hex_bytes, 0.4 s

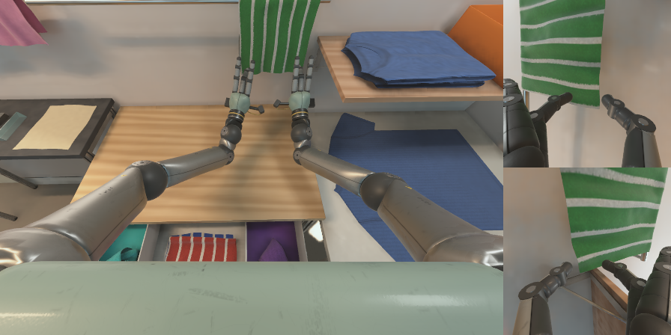R 171 420 684, -5 -44 90, 0 -90 -44, 45, tips 0 -32 145, 23 103 129, 0 31 147, -23 102 129. L -17 426 676, 25 -40 88, 0 91 42, 45, tips 0 32 145, 23 -101 131, 0 -30 147, -23 -103 129. Base. Head 0 57. Camera 1450, 0 84 54, 100 0 0

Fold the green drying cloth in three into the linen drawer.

7EC75E947800800800A528008008008008008008008008008008008007BB88F92F800800800A55800800800800800800800800800800800800800800800800800
